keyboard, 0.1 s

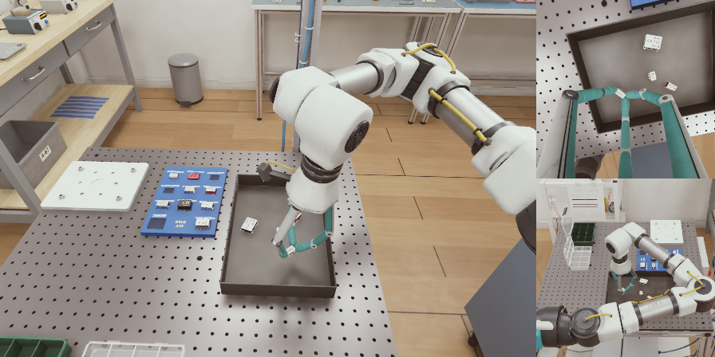R 52 531 393, -13 99 6, 69 5 72, 15, tips 0 -26 200, 5 4 199, -8 4 200. Base. Camera 1482, 0 67 74, 100 -1 0

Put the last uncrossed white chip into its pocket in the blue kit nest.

> a15 r1 w19 e4 j3 x15
